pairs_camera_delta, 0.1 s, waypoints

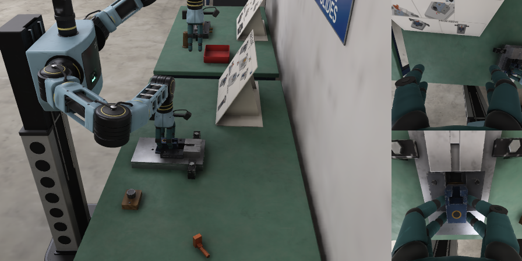R -105 40 1364, 1 84 55, -9 55 -83, 28, tips 19 -23 130, 19 22 130, -19 22 130, -19 -23 131. L -1 -348 1510, 1 84 55, -2 55 -84, 112, tips 19 66 131, 19 -66 131, -19 -66 131, -19 66 131. Base. Camera 847, -1 -84 -55

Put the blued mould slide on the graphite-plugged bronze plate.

R: position x=+21 y=-1 z=-3 rotation rx=-0.1 ry=+0.3 rz=-0.5 grip=-14 thumb thumb_x=+0 thumb_y=+28 thumb_z=-12 index index_x=+0 index_y=-44 index_z=-28 middle middle_x=+0 middle_y=-43 middle_z=-28 ring ring_x=+0 ring_y=+43 ring_z=-28 | L: position x=+0 y=+0 z=+0 rotation rx=+0.0 ry=+0.0 rz=+0.0 | base forward=+0 left=+0 turn_left=+0.0
